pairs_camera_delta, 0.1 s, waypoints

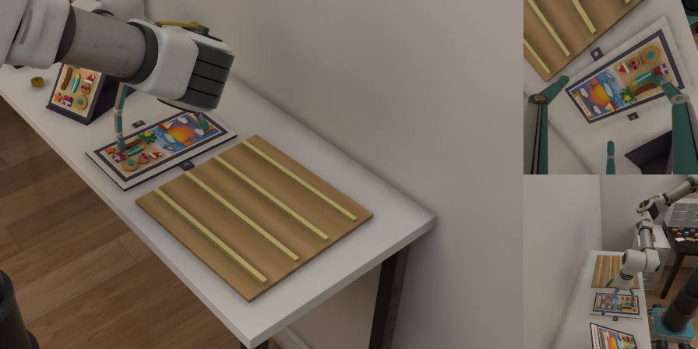R -201 -110 1479, 17 65 74, -92 -15 35, 175, tips 0 -96 200, 84 48 200, -83 48 200. Base. Camera 925, 0 -76 -65

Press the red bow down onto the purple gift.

position x=+5 y=-5 z=+0 rotation rx=+0.2 ry=-0.1 rz=+0.1 index index_x=+0 index_y=+0 index_z=+0 middle middle_x=+0 middle_y=+0 middle_z=+0 | base forward=+0 left=+0 turn_left=+0.0
